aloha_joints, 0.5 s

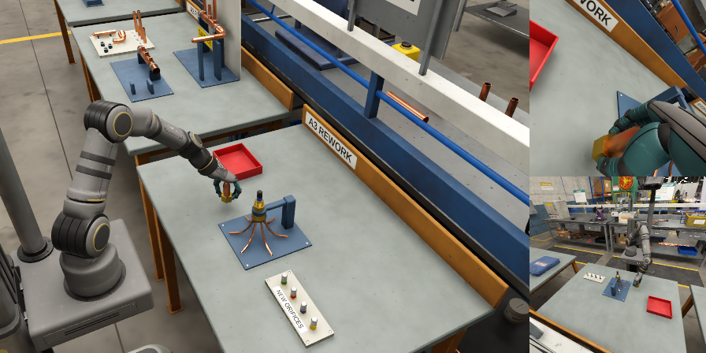R joints -46 33 -15 104 -45 37 102, 497 175 54, 0 -1 -100, 84 -54 0, 27, tips 13 20 104, 20 60 105, 6 59 105. Torso joints 521. Base. Camera 64 -849 1024, 38 68 -63, 89 -46 3
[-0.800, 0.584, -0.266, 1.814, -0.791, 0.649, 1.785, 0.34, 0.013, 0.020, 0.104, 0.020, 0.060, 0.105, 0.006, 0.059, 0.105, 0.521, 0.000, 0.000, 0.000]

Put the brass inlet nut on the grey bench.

[-0.822, 0.696, -0.283, 1.775, -0.787, 0.631, 1.889, 0.17, 0.013, 0.021, 0.104, 0.020, 0.059, 0.105, 0.006, 0.059, 0.105, 0.521, 0.000, 0.000, 0.000]
